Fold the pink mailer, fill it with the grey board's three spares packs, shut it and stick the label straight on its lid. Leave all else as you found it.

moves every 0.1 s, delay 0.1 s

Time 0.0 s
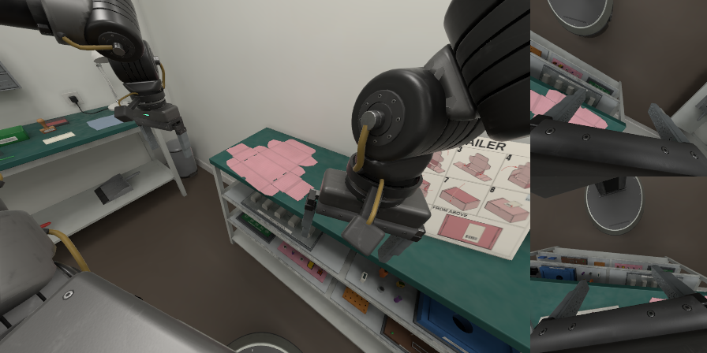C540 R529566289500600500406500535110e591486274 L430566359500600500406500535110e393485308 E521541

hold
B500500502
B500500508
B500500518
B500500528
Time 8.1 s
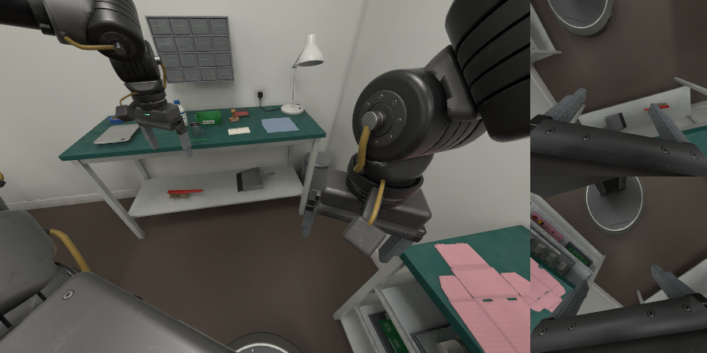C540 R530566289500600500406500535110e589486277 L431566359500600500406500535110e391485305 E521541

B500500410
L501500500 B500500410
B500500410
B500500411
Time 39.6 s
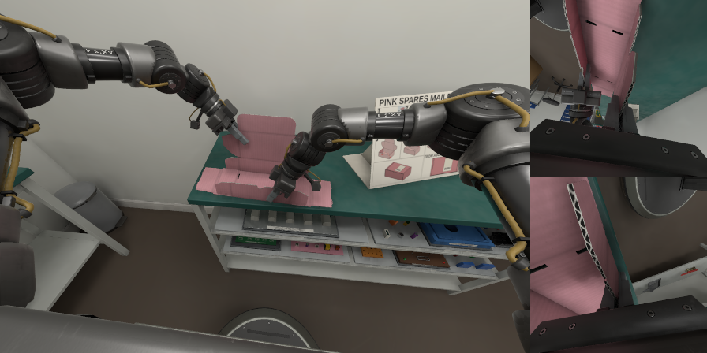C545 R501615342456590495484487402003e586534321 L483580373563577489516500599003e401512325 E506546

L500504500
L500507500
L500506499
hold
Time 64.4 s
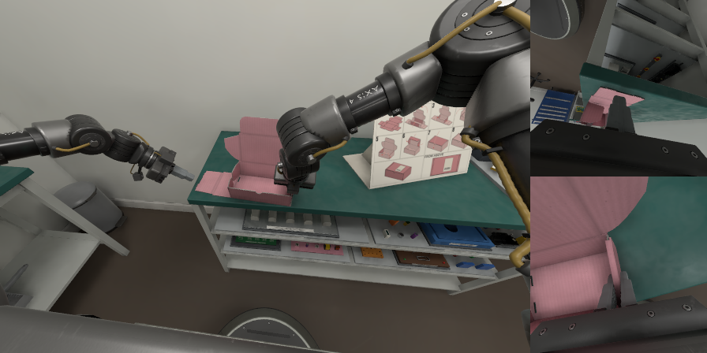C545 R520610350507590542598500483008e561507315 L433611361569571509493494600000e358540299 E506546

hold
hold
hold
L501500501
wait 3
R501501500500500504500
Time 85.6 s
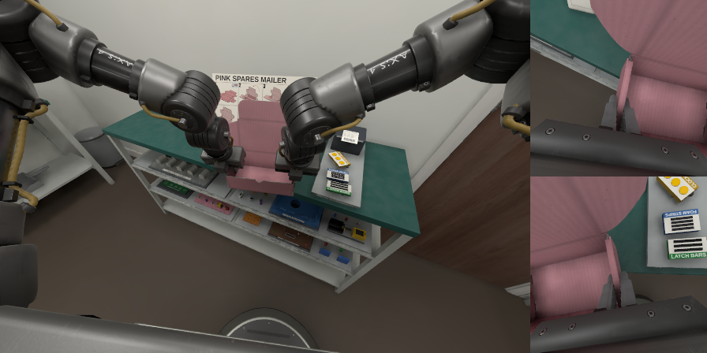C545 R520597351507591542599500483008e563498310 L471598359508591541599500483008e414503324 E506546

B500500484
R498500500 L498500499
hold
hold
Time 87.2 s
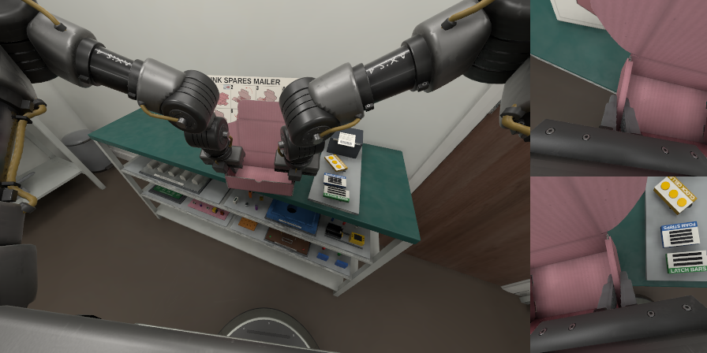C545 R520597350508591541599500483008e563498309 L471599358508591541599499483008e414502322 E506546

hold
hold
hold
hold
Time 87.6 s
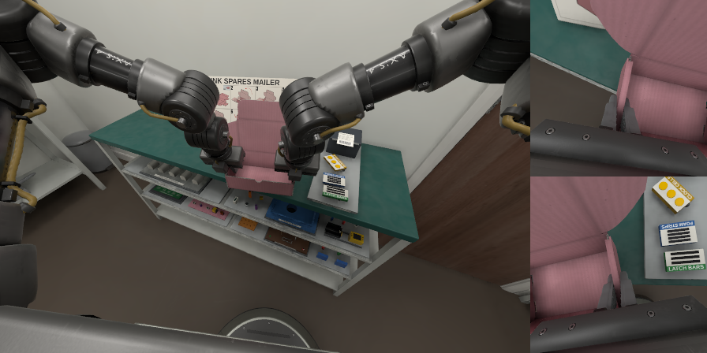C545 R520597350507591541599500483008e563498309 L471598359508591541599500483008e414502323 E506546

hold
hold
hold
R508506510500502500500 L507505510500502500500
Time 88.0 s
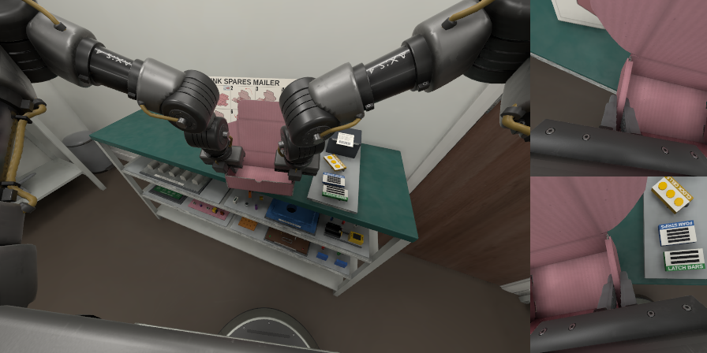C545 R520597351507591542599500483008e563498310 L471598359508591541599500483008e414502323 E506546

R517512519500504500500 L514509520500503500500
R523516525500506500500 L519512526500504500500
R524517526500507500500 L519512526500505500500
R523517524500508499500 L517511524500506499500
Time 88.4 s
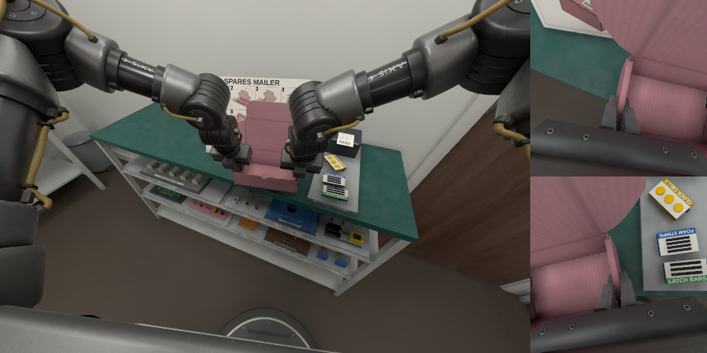C545 R525601358508591541598501480008e566502312 L476602367508591541598500480008e418506326 E506546

R520517520500508499500 L516510522501506499500
R515518513500507498500 L514510520501506499500
R510517506 L512511517500506498500
R505512502 L507511510e502510504
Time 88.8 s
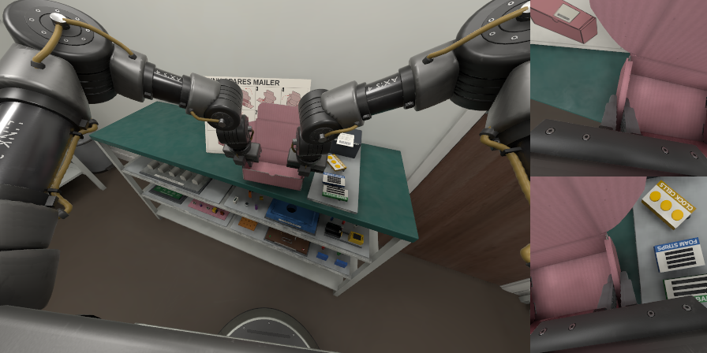C545 R531608364510591541596502473008e570510316 L483608377509591541596502473008e426514331 E506546

L503511504
R500502499 L501507500
R500502499500500500500
hold
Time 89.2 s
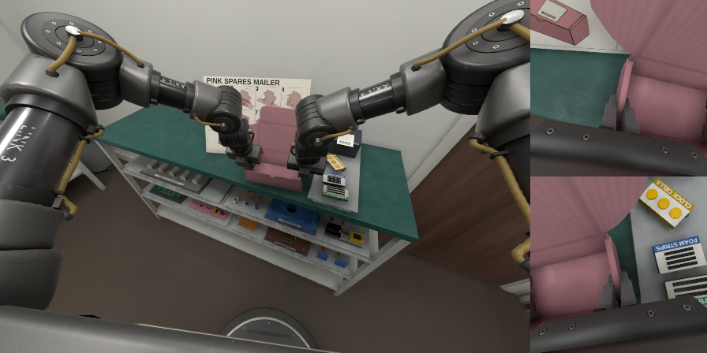C545 R532610365512590541596500472008e569511317 L484610378512591541596500472008e426516332 E506546

R500501500
hold
R500500499 L501501500
R501500498499500500514 L502500499500500500514
R501499498
hold
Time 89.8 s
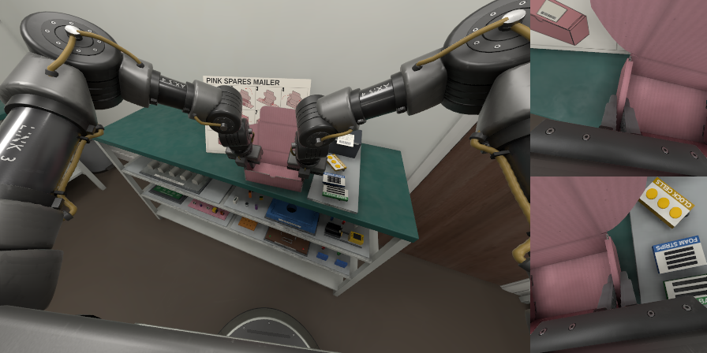C545 R532609364512590541596500472008e569510316 L484610378512591541596500472008e426516332 E506546

hold
R500498500 L500498500
R500488498e499488495 L499487498
R499476496 L499474496
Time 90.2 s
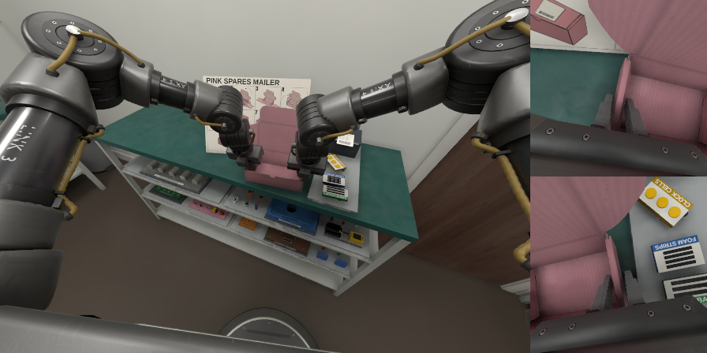C545 R532609364512591540596500472022e569510316 L485610378512591541596500472022e426516332 E506546

R499468494 L498466495
R499469494 L498468495
R500481497 L499480497
hold
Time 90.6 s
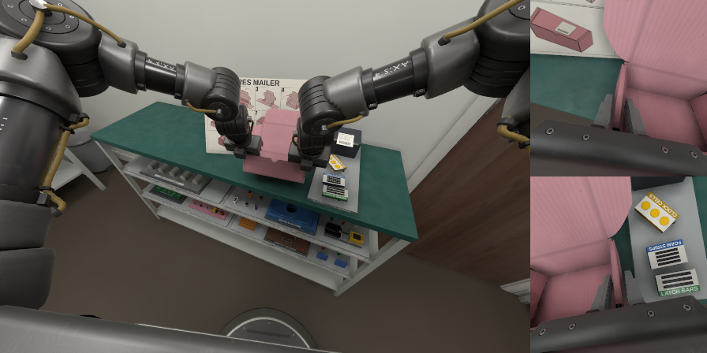C545 R532599363512591541596500472022e570502313 L484599377512590541596500472023e424509329 E506546

hold
R500500501500500500478 L500500501500500500478
hold
hold
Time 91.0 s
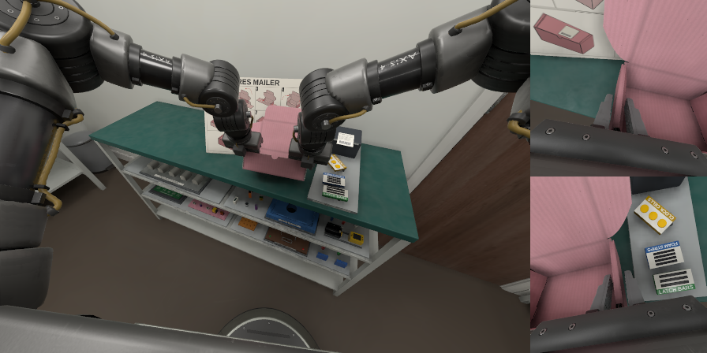C545 R532597362512591540596500472022e570501311 L484597376512591541596500472022e424507328 E506546

hold
R500501500 L501501500
R499506502 L502506501
R499511503 L503511502
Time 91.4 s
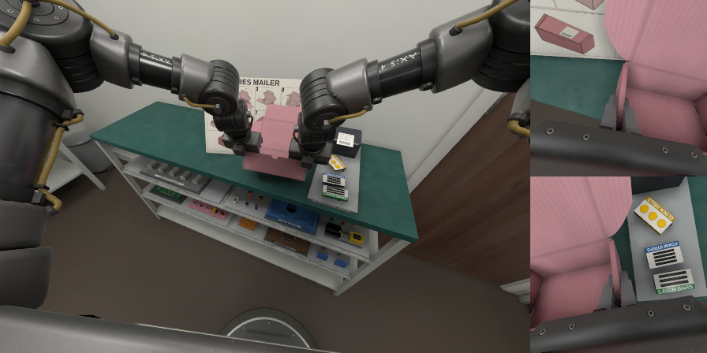C545 R532597362512591540596500472008e570502312 L484597376512590541596500472008e424508328 E506546

R498512502 L503512501
R498510501 L502510500
R498508500 L502508499500500500500
R498507500 L502506499
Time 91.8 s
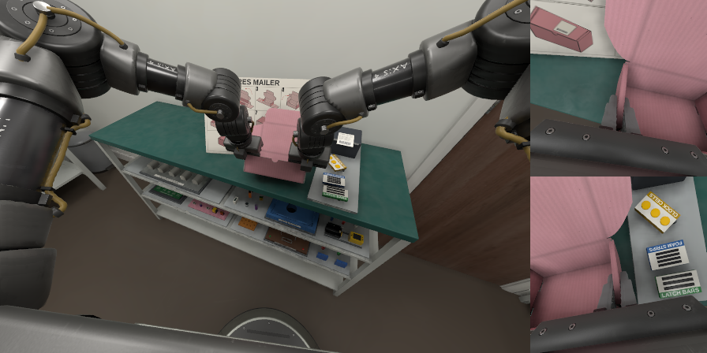C545 R532601363512591540596500472008e570504313 L484602377512591541596500472008e424510329 E506546

R498505500 L502505499
hold
hold
R498502501504500498500 L501503500504500499500
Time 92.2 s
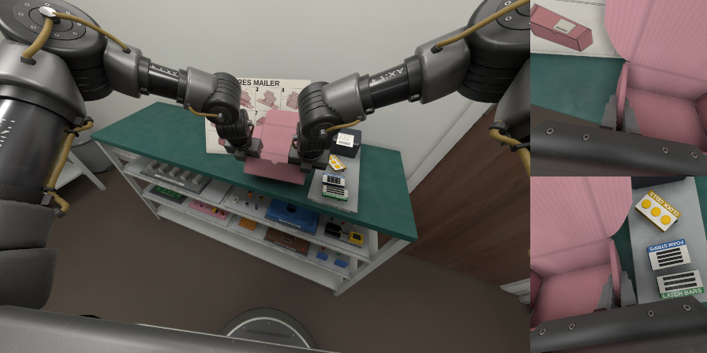C545 R532602363512590542596500472008e570505314 L484602377512590542596500472008e425511330 E506546

R499501501510500497500 L500502500509500497500e495499499
R499501501513500496500 L499502500513500496500
R499501500514500495500 L499502499514500496500
R499503498515500495500e473502501 L500503498515500496500
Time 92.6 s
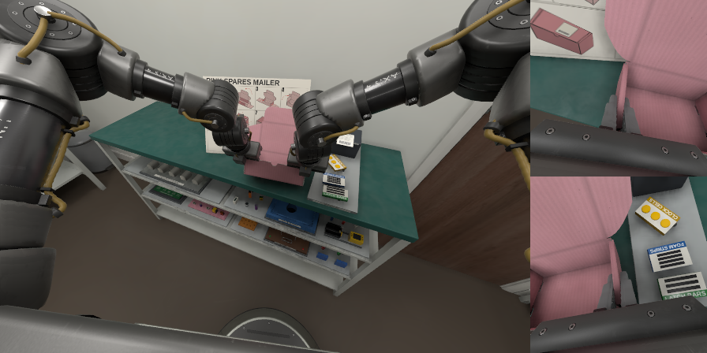C545 R532603363515585551596500472008e566505314 L484603377515584552596500473008e423511329 E506546

R500505499515500495500 L500504499515500496500
R500507500514500495500 L500507500514500496500
R500508500514500495500 L500509501514500496500e498522508
R500511500515500495500 L500510501515500496500e496531510
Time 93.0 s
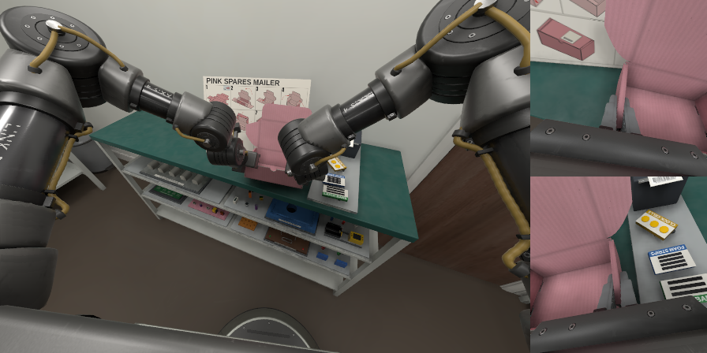C545 R532605363520570569596500472008e552509315 L484605377520569569596500473008e421518332 E506546

R499511500514500496500 L500511500514500496500
R499508500509500497500 L500508500
L501503500503500499500
hold
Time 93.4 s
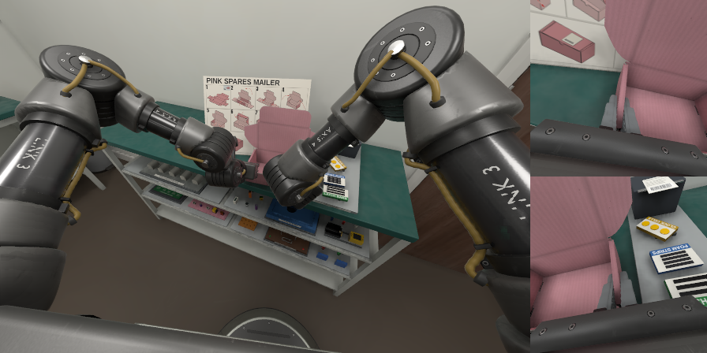C545 R532608363523557579596500472008e543515316 L484608377523557579596500473008e421526334 E506546

hold
L501501500499500500510
L501501500500500500508
hold
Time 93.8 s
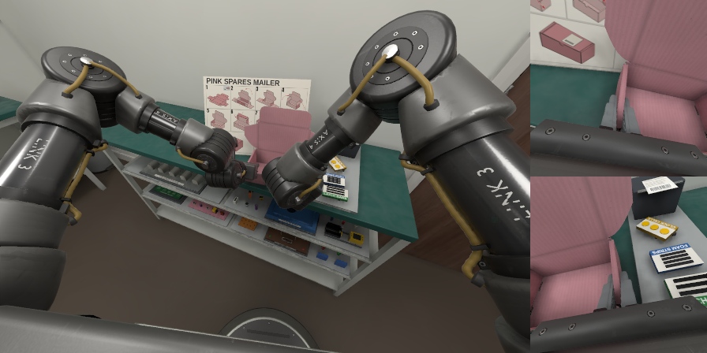C545 R531608363523557579596500472008e542515316 L484608377523556579596500472012e420526335 E506546

hold
L499501501498499500500
L499502501492499502500
L500501502486500504500
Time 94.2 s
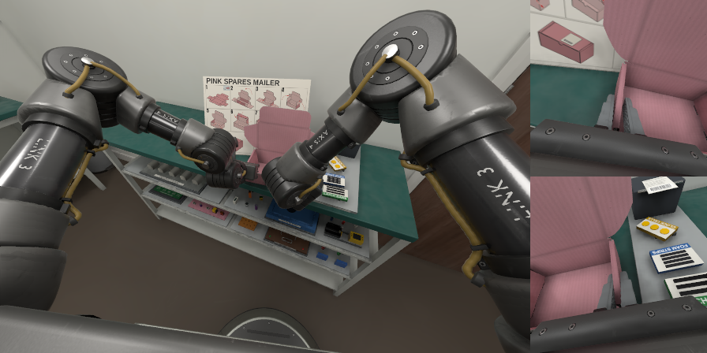C545 R531608363523557579596500472008e542515316 L484609377523557579596500473016e420526335 E506546

L500500502483500505500
L499500502483500505500
L500500501482500506500
L500500501482500506500
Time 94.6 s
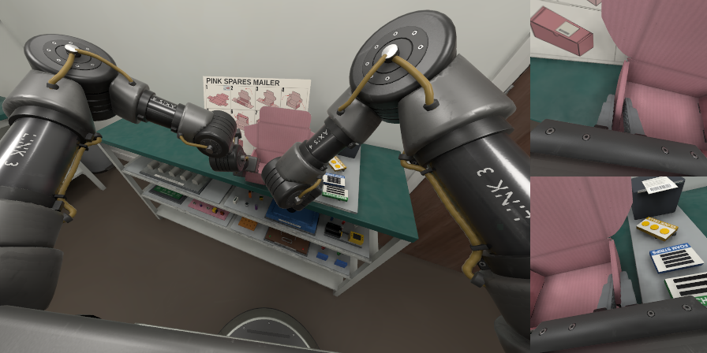C545 R531608363523557579596500472008e542515316 L484609377519574565596499473016e420521333 E506546

L501499501482500505500
L500500502483499505500e511493499
L499500501489500503500
hold
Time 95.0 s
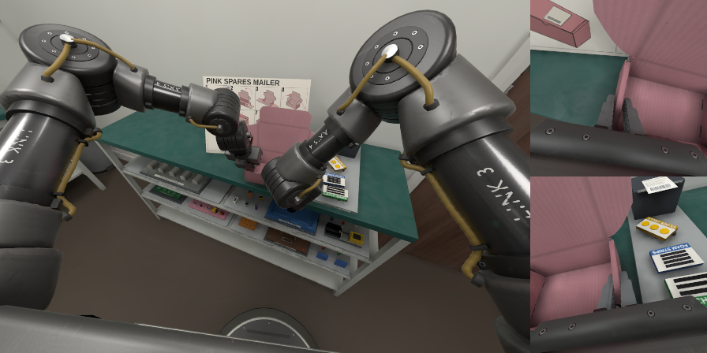C545 R531608363523557579596500472008e542515316 L484609378513589544596500473016e423518333 E506546

hold
L500500500500499500494
hold
L500500500500500501495
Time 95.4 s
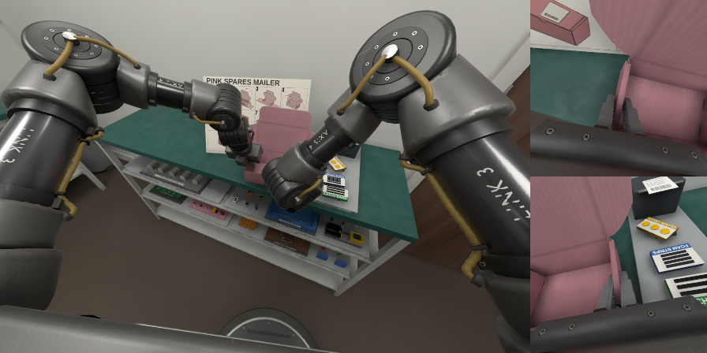C545 R531608363523557579596500472008e542515316 L484609378512591541596499473016e424518333 E506546

L500500500500500500497
L500500500500500500500
hold
L501500500500500500497
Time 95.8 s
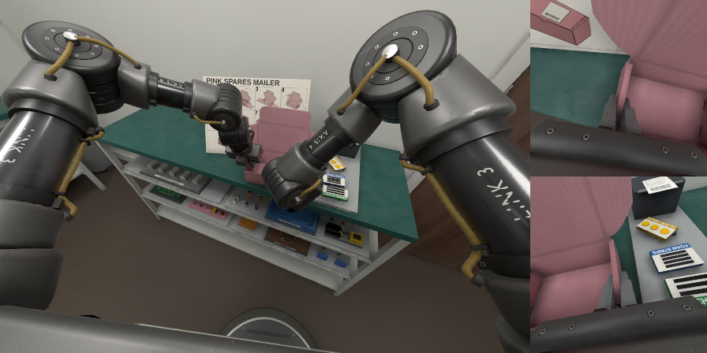C545 R531608363523557579596500472008e542515316 L484609378511591540596500473009e424518333 E506546

hold
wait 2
L501504500
L501509500
L501514500
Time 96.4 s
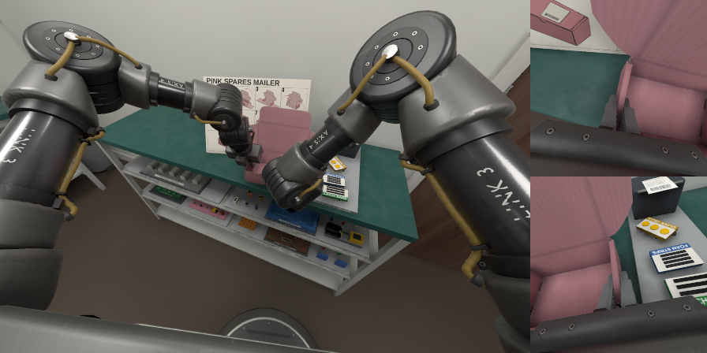C545 R531609363523557579596500472008e542515316 L484609378511591540596500473008e424518333 E506546

L500518500
L500518500
hold
L500518499
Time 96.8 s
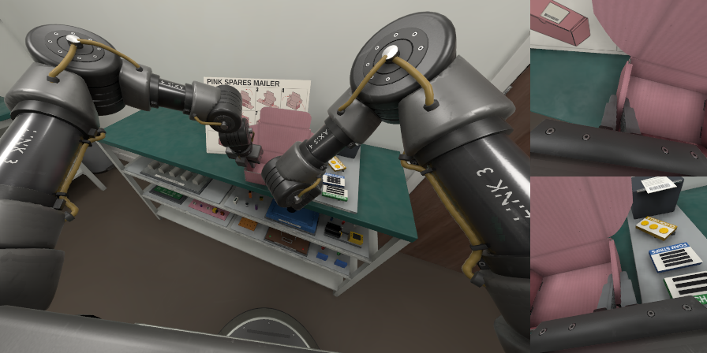C545 R531609363523558578596500472008e542515317 L484610379512590542596500473008e424519334 E506546

hold
hold
hold
hold
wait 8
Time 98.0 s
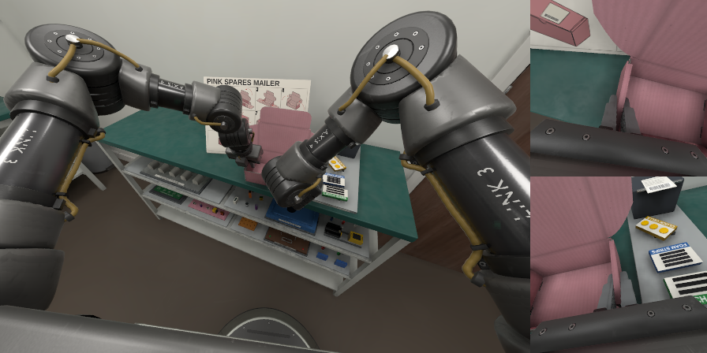C545 R531609363523558578596500472008e542515317 L484610379512590542596500473008e424519334 E506546

L500520499
L500522499
L500524499
L500526499
L500525499498499501507
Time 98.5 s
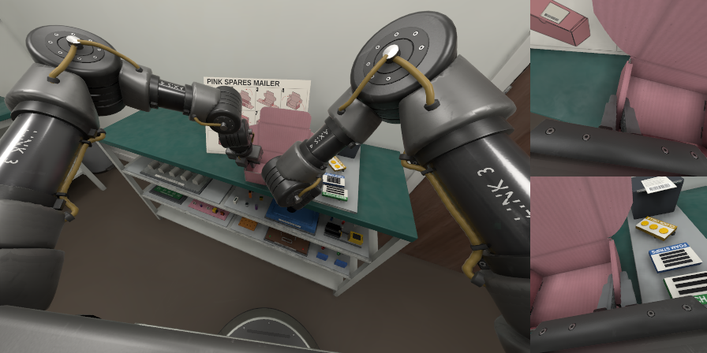C545 R532609363523558578596500472008e542515317 L484610379512590543596500473009e424520334 E506546

hold
hold
hold
R500500502 L500512501
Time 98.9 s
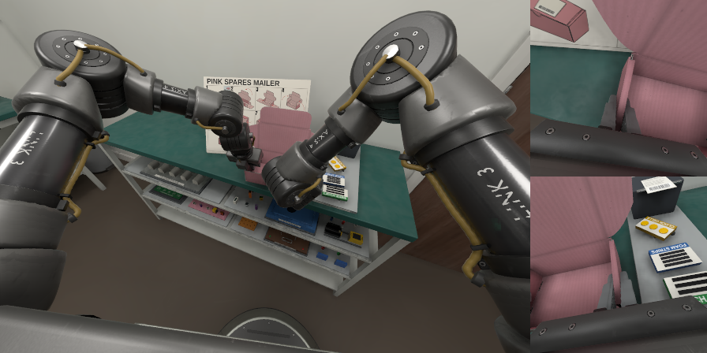C545 R532608363523558578596500472008e542515317 L484613378512590542596500473009e424521334 E506546

hold
hold
L500505501
L500501501499500500511
L500500501
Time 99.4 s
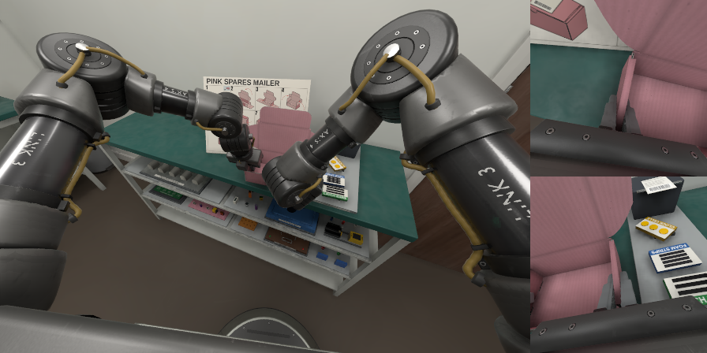C545 R532608363523558578596500472008e542515316 L484614378512590542596500473009e424521334 E506546

hold
hold
hold
hold
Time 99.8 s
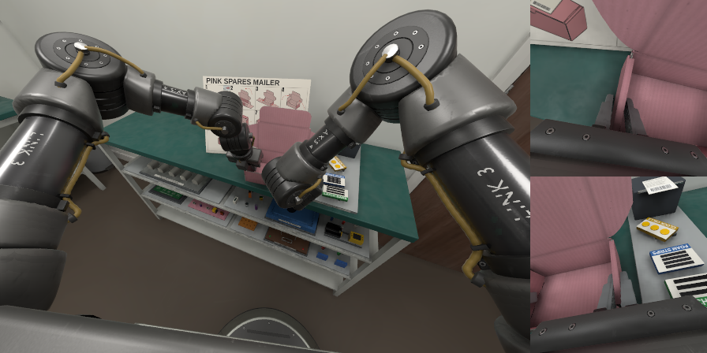C545 R531608363523557579596500472008e542515316 L484613378512590541596499473020e424521334 E506546

hold
hold
L499500499
L498500499
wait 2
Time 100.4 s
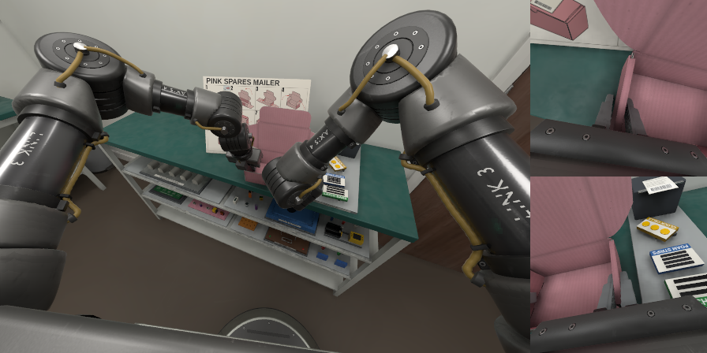C545 R531608363522557579596500473008e542515316 L484614378512590541596499473020e424521334 E506546

hold
L503495509505500499500
L505491518510500498500
L507492524513499497500e502500500
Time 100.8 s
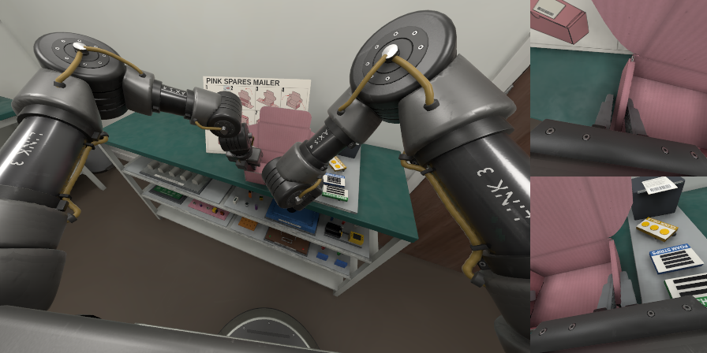C545 R532608363523557579596500472008e542515316 L485612381513587547596500473020e424521334 E506546

L507497525512499496500
L505499517508500497500
hold
hold
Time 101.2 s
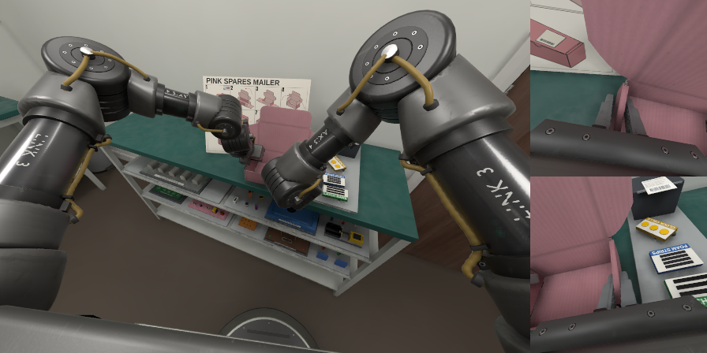C545 R532608363523557579596500472008e542515316 L487611388516581556596499473020e424523334 E506546

L499500500501500500497
L500500500500500500496
hold
L500500500500500501500
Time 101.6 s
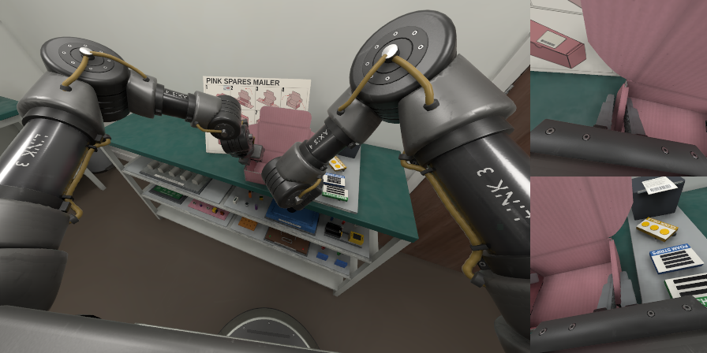C545 R531608363523557579596500472008e542515316 L487611388516581556596499473016e424523334 E506546

L500500500501500501497
hold
L500500500500500500497
hold
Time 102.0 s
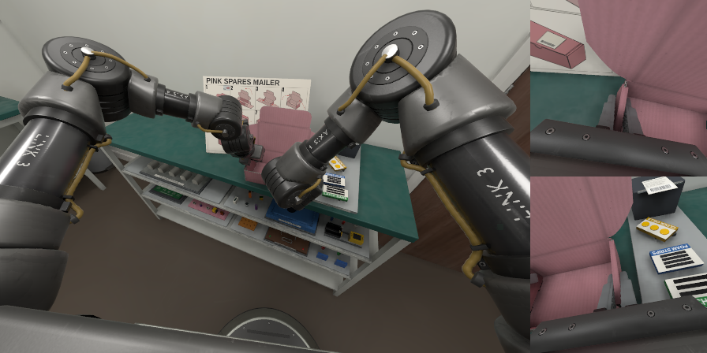C545 R531608363523557579596500472008e542515316 L487611388516581557596500473011e424523334 E506546

L499500500500500500497
hold
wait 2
L499504501
L500509501
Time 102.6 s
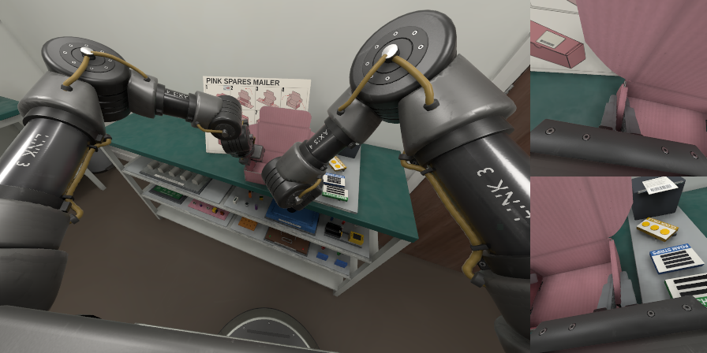C545 R531608363523557579596500472008e542515316 L487611388516581557596500473009e424523334 E506546

L499513501
L499517500
L499522500
L499524500
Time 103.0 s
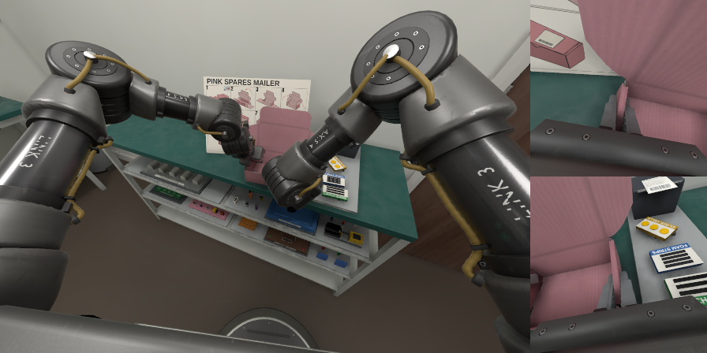C545 R531609363523558578596500472008e542515317 L487612389517580558596500472009e424524335 E506546

L498524500
hold
hold
hold
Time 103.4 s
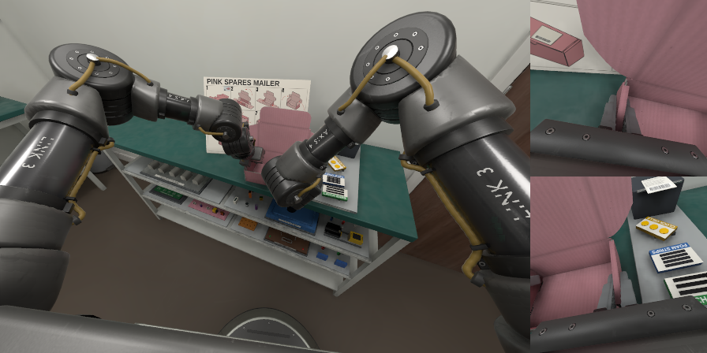C545 R531609364523558578596500472008e542515317 L487613389516581556596500472010e424525336 E506546

L499520501
L499518501501499500497
L499509501
L499500501502499500508
L499498501
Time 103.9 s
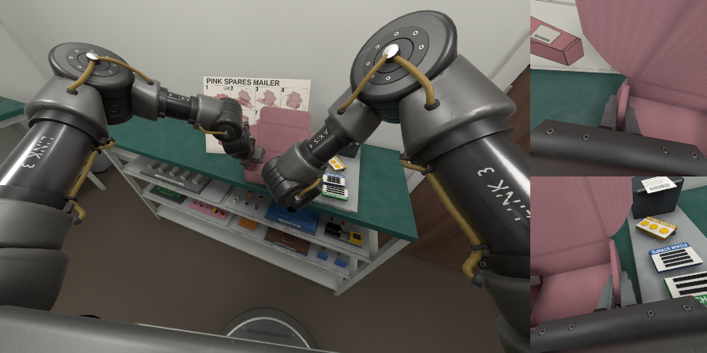C545 R531608363523558578596500472008e542515316 L487613388516582555596500472009e425525335 E506546

L499498501502499499500
L500500501
hold
L500505501
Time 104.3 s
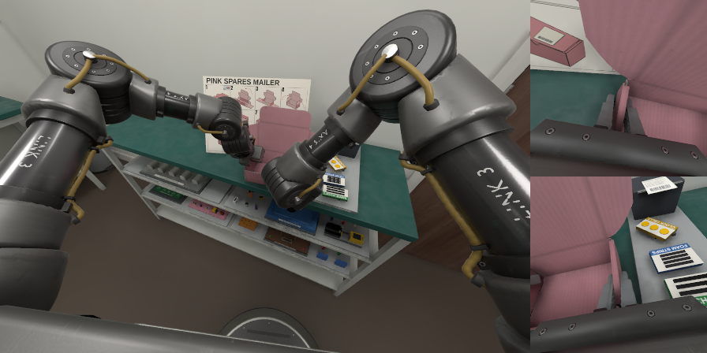C545 R531608363523557579596500472008e542515316 L486612388516581556596500473017e424524335 E506546

L500509501
L500513501
L500515501
L500515501
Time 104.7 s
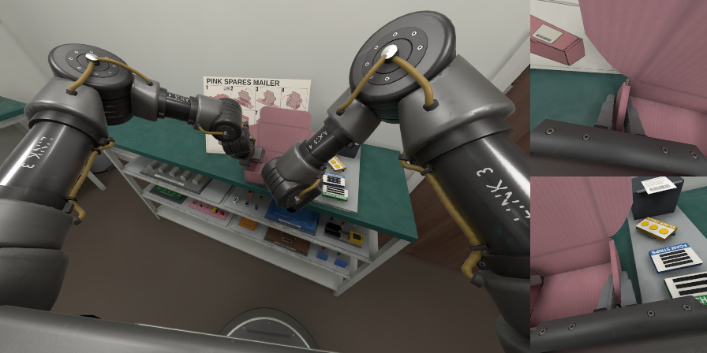C545 R531608363523557579596500472008e542515317 L487613388516582555596499473017e424525335 E506546

hold
hold
hold
L500513502
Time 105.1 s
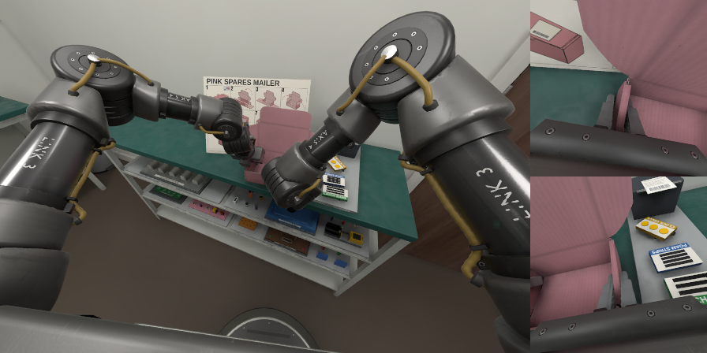C545 R531608363523557579596500472008e542515317 L487614388516583553596499473017e424525335 E506546

L500515503505500500495
hold
L499515503
Le501508502
L499515503505499499496
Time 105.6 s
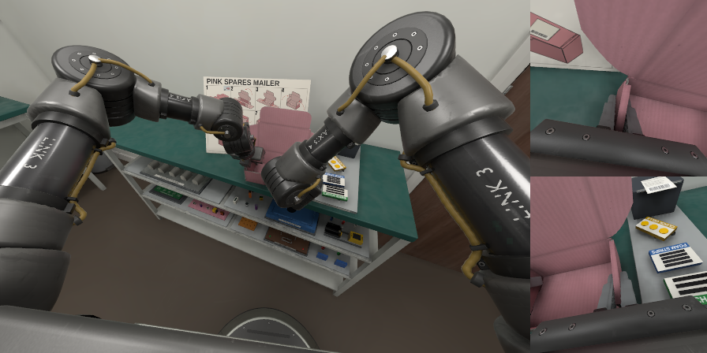C545 R531608363523557579596500472008e542515317 L487614388516583553596499473012e425526336 E506546

hold
hold
hold
L499517503505500500497
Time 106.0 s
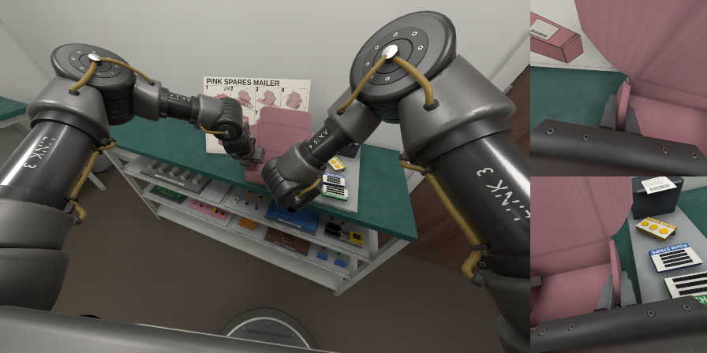C545 R531608363523557579596500472008e542515317 L487614388516583553596499473009e425525336 E506546

L499519503505499499495
L499519503505499499500
hold
hold
L499519503505499499510
